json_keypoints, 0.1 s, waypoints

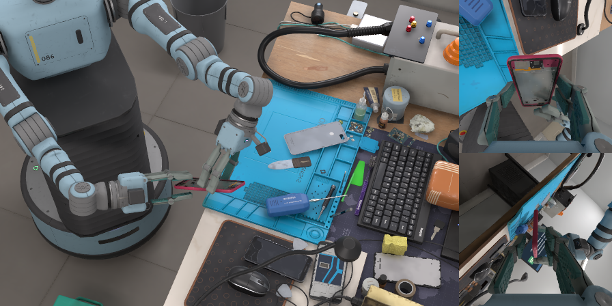R 573 146 73, 14 98 -17, -62 22 75, 36. L 605 219 99, 26 -52 -81, 42 -70 58, 74. Camera 1460 -98 1429, -55 23 -80, 39 92 -1
{"right": {"points": [556.3, 28.8, 93.3, 590.5, 139.8, 52.1, 555.7, 152.0, 94.5]}, "left": {"points": [573.6, 281.2, 196.8, 624.4, 185.8, 126.5, 585.1, 251.9, 71.8]}}

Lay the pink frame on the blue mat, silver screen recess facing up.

{"right": {"points": [557.7, 7.2, 92.8, 592.1, 118.1, 51.7, 557.3, 130.4, 94.1]}, "left": {"points": [572.7, 284.5, 196.5, 622.1, 192.4, 123.9, 585.2, 250.5, 74.5]}}
